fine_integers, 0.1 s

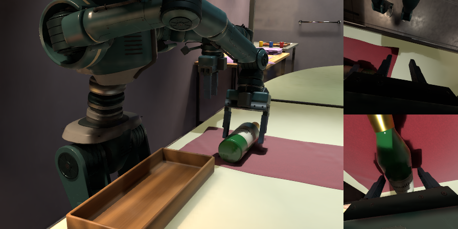R 448 -29 37, 1 -34 -94, 100 2 1, 85. L 290 129 110, 0 0 -100, -3 100 0, 46. Base. Camera 720 -952 363, -45 85 -27, 88 47 0
44778,-2856,3747,20143,20477,-3440,8550,28992,12899,10969,415,-31393,24,4643,0,0,0

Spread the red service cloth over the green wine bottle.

43852,-2229,7555,19125,21664,-3265,7850,28975,12892,10991,431,-31402,53,4643,-2,-5,-1
